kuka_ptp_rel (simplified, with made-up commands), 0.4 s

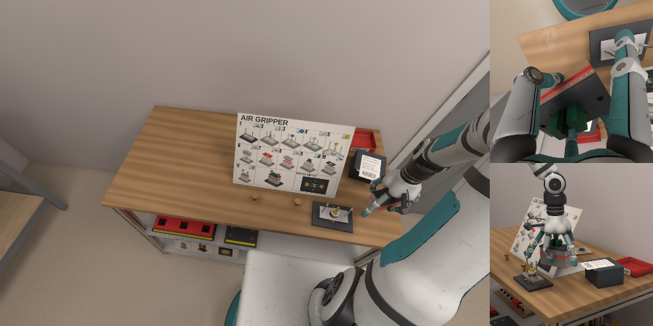R joints 30 23 123 0 34 -54, 438 -213 143, 0 0 -100, 91 40 0, 45, tips 0 -33 146, 96 -31 142, 17 24 146, -17 24 146, -89 -29 145. Torso joints 782. Base. Camera 13 197 867, 56 9 -82, 16 -99 0

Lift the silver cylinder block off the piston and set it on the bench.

PTP_REL {A1 0.96, A2 10.77, A3 -2.41, A4 0.09, A5 -8.24, A6 -3.13}
GRIP(30.4)
SET_thumb({thumb_x 0.0, thumb_y 0.3, thumb_z -1.0})
SET_middle({middle_x 1.1, middle_y -1.1, middle_z 0.9})
SET_ring({ring_x -1.0, ring_y -1.0, ring_z 0.0})
